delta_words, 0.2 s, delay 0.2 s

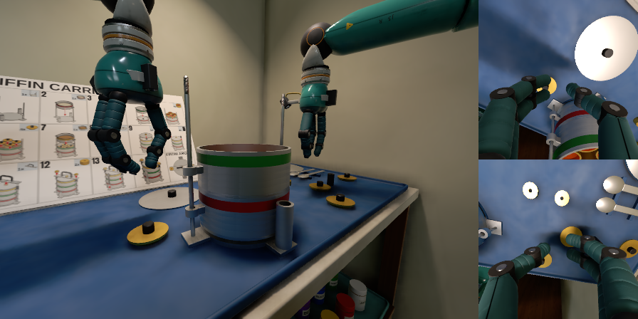R 171 44 418, 0 100 2, 63 -1 78, 21, tips 0 -19 145, 12 18 147, -12 19 146. L -153 45 265, 0 100 0, 40 0 92, 20, tips 0 19 146, 12 -18 147, -12 -19 146. Base. Head -22 9. Camera 151, 0 16 99, 100 0 0

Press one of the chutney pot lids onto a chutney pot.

R right 32 down 17 away 8 tipnear 1 cw 4 open 1t500500500i500500500m500500500 L right 0 open 1t500500500i500500500m500500500 B500500500
